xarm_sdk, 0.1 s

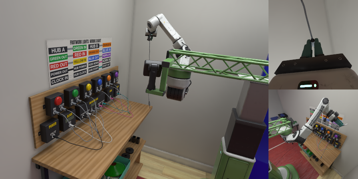R 686 -490 669, 28 -78 -56, 94 33 0, 14. Base. Camera 210 1095 753, 32 -89 -33, -92 -37 9
arm.set_servo_cartesian([685.8, -490.2, 669.3, 179.9, 56.2, 109.5])
arm.set_gripper_position(123)
base.move(0.0, 0.0, 0.0)

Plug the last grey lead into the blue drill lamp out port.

arm.set_servo_cartesian([686.8, -490.2, 707.4, 180.4, 59.1, 113.4])
arm.set_gripper_position(4)
